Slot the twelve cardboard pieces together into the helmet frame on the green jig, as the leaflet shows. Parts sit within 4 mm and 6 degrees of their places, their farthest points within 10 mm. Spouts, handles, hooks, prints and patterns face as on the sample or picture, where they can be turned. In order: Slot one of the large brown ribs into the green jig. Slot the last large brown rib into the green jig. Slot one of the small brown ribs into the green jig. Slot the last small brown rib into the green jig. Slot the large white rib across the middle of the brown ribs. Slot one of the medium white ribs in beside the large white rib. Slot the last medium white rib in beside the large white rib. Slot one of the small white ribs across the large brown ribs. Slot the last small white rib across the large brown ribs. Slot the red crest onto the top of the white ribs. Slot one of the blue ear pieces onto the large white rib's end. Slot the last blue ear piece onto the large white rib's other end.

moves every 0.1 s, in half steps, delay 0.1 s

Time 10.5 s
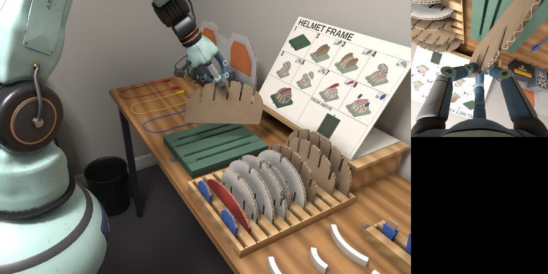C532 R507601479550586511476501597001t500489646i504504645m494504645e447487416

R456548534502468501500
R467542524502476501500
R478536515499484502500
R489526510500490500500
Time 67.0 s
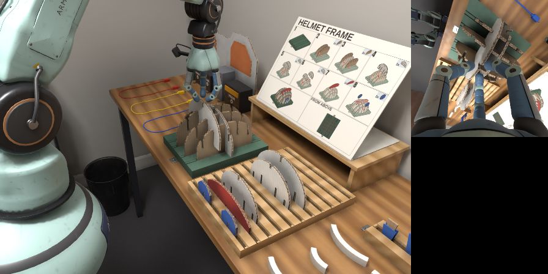C532 R495607476497600504588501548021t500481647i516509647m484509646e456492418

R496518499
R500524500
R500526500
R500528500
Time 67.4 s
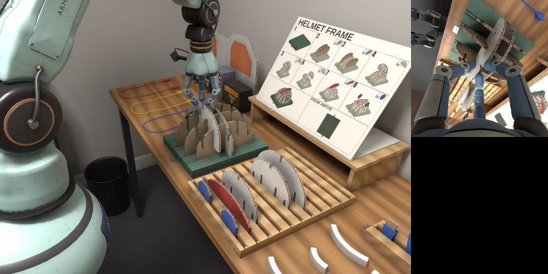C532 R494611475498600503588500547020t500481647i515509646m484509646e456493419

R498528499
R499530498
R501528498
R501522498
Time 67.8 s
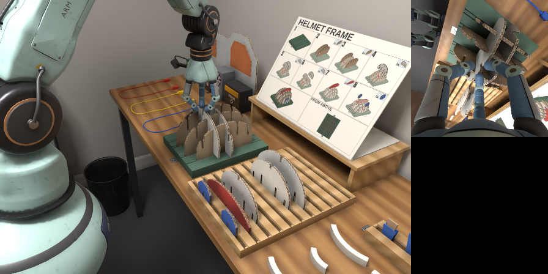C532 R494616475498600503588500547021t500481647i516509646m484509646e458495421

R500516500
R501512498
R501510498498500501500
hold
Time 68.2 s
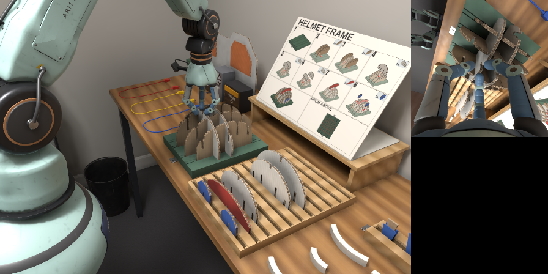C532 R494618476498600504588500547021t500481647i518509646m485509646e458496422

Ri498501501m499501501
R499506498t500493500i504505501m493505501
R499494498t500492500i506507501m490506501
R501482496i507507500m489507501
R508476494i505503500m495502500
